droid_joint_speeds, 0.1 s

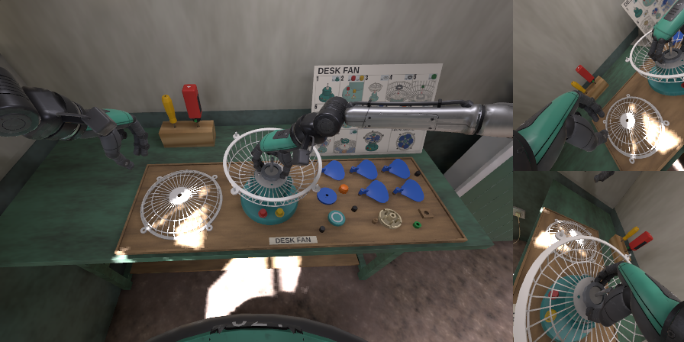R joints 90 42 -108 101 87 -35 -3, 467 -40 980, 0 0 -100, 47 89 0, 49, tips 16 16 124, 23 80 126, 6 81 125, -10 40 63, -21 39 56. L joints 68 86 -68 133 64 -60 40, 410 254 1090, 0 0 -100, -98 22 0, 23, tips 15 -28 124, 24 -66 125, 7 -65 126, -10 -40 66, -21 -39 60. Torso joints 373. Base. Head 0 49. Camera 88 0 1427, 64 0 -77, 0 -100 0

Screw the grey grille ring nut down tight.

[0.09, 0.03, -0.13, 0.41, -1.67, -0.12, 2.53, 0.65, 0.000, 0.000, 0.000, 0.000, 0.000, 0.000, 0.000, 0.000, 0.000, 0.000, 0.000, 0.000, -0.005, -0.003, -0.009, 0.00, 0.00, 0.00, 0.01, 0.00, 0.00, 0.00, 0.77, 0.000, 0.000, 0.000, 0.000, 0.000, 0.000, 0.000, 0.000, 0.000, 0.000, 0.000, 0.000, 0.000, 0.000, 0.000, 0.000, 0.000, 0.000, 0.00, 0.00, 0.00]
